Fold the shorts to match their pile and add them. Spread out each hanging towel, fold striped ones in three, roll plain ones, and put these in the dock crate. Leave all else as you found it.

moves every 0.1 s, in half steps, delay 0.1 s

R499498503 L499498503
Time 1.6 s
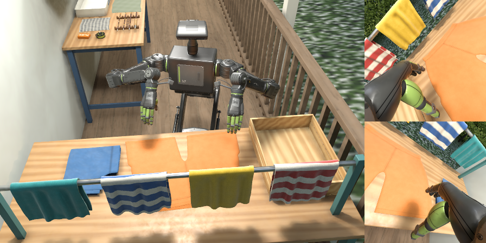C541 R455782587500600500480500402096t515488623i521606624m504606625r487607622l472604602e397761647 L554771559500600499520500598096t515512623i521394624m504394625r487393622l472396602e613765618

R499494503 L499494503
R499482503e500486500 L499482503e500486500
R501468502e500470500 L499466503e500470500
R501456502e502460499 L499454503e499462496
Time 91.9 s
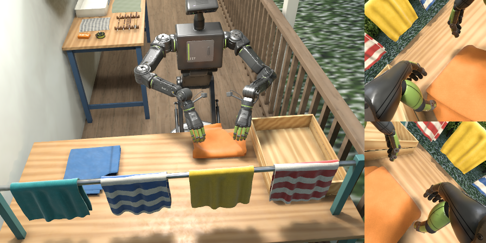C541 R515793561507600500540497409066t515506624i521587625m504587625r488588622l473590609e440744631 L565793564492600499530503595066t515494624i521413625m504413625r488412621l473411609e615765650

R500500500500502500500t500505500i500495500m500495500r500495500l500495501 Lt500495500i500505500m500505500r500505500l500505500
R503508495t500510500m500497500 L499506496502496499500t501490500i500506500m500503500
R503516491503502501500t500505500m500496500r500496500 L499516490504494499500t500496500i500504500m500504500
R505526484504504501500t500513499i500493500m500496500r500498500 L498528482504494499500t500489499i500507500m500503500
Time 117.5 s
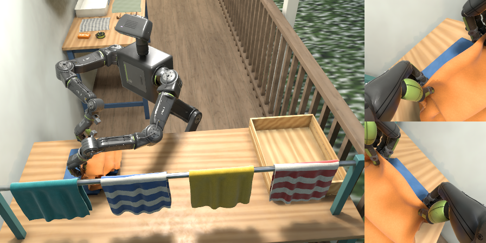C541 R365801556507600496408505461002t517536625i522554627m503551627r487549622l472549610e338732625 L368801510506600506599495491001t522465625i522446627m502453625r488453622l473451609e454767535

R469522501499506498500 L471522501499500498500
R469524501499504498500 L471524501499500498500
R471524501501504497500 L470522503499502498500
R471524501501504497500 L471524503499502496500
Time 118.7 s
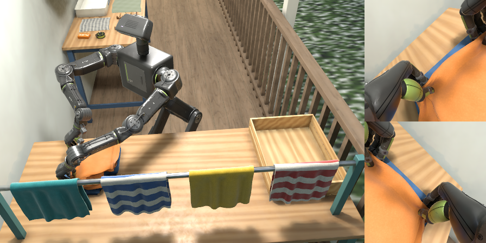C541 R352813555512599496406510468002t517536625i522554627m503552627r487549622l472549610e334740630 L355812509511599505599490489001t522465625i522446627m502452625r488453622l473451609e434760544

R492498500501500504500 L494502502502498508500
R492496500 L492500502500498508500
R494494500499500504500 L494498502500500508500
R494492500 L494496502501500510500
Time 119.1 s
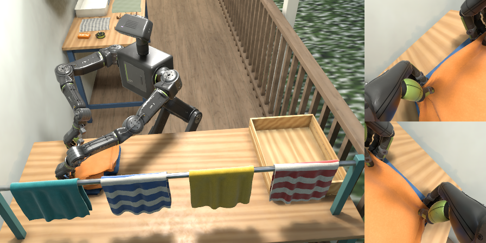C541 R351812555511599496406509468002t517536625i522554627m503552627r487549622l472549610e334739630 L353811509507600506599494490001t522465625i522446627m502452625r488453622l473451609e435761544

R494492500499500504500 L494494502501498510500
hold
hold
hold
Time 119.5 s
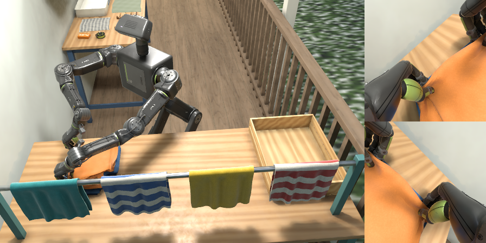C541 R349811554509600496406507468002t517536625i522554627m503552627r487549622l472549610e334739630 L352811509502600507600498490001t522465625i522446627m502452625r488453622l473451609e436762543

hold
R496496501t503540479 L497498503501500502500
R491498499t502532485i497480491m502491494r500503500l499504501 L493498504t497467485i497520491m502505496r499495501l499496501
R489498497t499509495i499501499m501509499r500514501l498515501e501496497 L489498505499500504500t494491496i499500498m501490500r498486502l498485502
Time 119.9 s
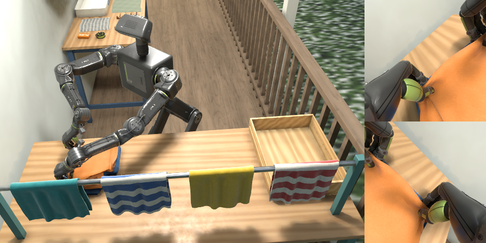C541 R348811554508600496406507468002t517536625i522555627m504553627r487551623l471551610e334739630 L351811509502600507599499490002t523465625i523446627m502451626r487451622l472449609e435761544

R491498499t498488500i499516500m501519498r500522500l499524500 L491498505499500504500t493513500i499483499m500477501r499477500l499478501
R491496499t498482500i499519499r500524500l502523499 L490496503499500504500t492518500i498480499m500478500r500478499l501478499
R491498499t498479500i499518497m500516498r501513498l503509499 L492496502499500504500t494519499i498481498m502482499r501486499
R491496499t499488500i500509498m500508499l502506499 L493494504501500504500t496514498i499490499m502492499r501493499l501493499
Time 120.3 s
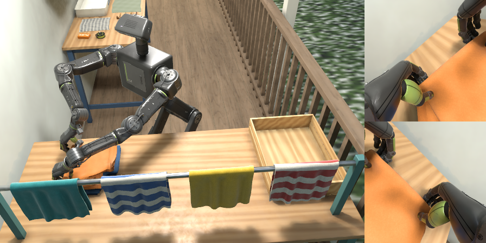C541 R346811553508600496406507468035t515522624i521572626m504571625r487575622l472574610e334738630 L349811509499600507599502490037t515479625i521426626m503428626r487428622l472426609e433760545

R491496499t500497500i500502499m500504500 L495496504501500504500t499504499i500498499
Ri500499501 L497496505t501499500i500502500
Lt501496501m500501500
Rm500499500
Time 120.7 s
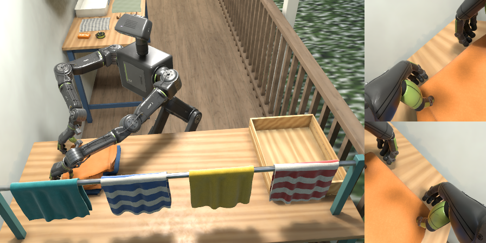C541 R345811553509600496406507468041t515519624i521575625m504575625r488574621l473577609e333738630 L347810509497600508599504490043t514483624i521425625m504425625r487425621l472424609e432759546

L503496503
hold
hold
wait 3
L506498505
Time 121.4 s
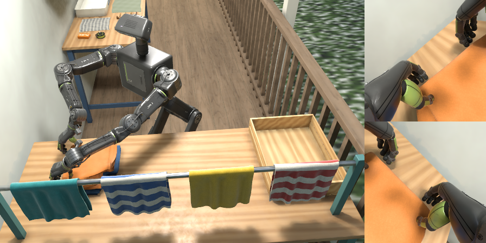C541 R345811553508600496406507468040t515519624i521574626m504574625r488574621l473577609e333738630 L347810509497600508599504490040t515481624i521425625m504426625r487425621l472424609e431759546

hold
L506498505
hold
hold
